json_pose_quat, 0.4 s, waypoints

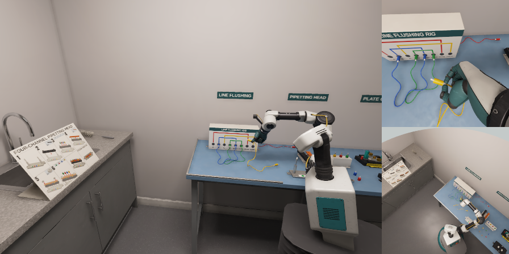R 480 -393 157, 49 26 -83, -4 -95 -32, 0, tips 18 37 106, 19 53 108, 7 44 63, -10 43 56, -22 42 51. Base. Camera 256 927 746, 45 -82 -34, -88 -48 0
{"arm": {"position": [0.480, -0.393, 0.157], "rotation": [0.153, -0.954, 0.063, -0.249], "gripper": 0.000, "thumb": [0.018, 0.037, 0.106], "index": [0.019, 0.053, 0.108], "middle": [0.007, 0.044, 0.063], "ring": [-0.010, 0.043, 0.056], "little": [-0.022, 0.042, 0.051]}, "base": [0.000, 0.000, 0.000]}

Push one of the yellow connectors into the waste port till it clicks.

{"arm": {"position": [0.471, -0.449, 0.112], "rotation": [0.111, -0.918, 0.302, -0.231], "gripper": 0.001, "thumb": [0.018, 0.043, 0.104], "index": [0.020, 0.048, 0.105], "middle": [0.007, 0.044, 0.064], "ring": [-0.011, 0.043, 0.056], "little": [-0.021, 0.042, 0.051]}}
